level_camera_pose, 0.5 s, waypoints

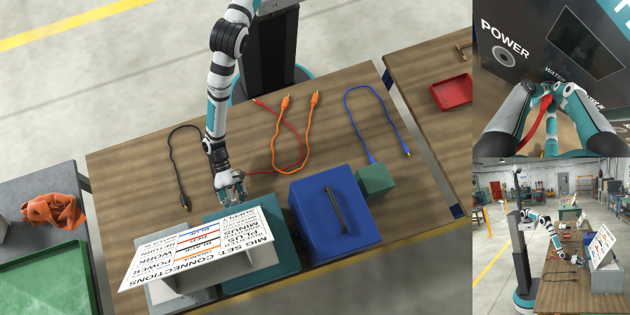R -139 1407 291, 29 41 -86, -94 28 -19, 11, tips 0 -11 145, 7 -3 145, 4 9 146, -10 15 143, -20 -8 145. Base. Camera 1490, -9 94 33, 99 10 0
R465852323529541414406528481011t500500500i500500500m500500500r500500500l500500500 B500500500

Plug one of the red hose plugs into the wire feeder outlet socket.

R465852323529541414406528481000t500512492i482506487m488481486r507489493l517507490 B500500501
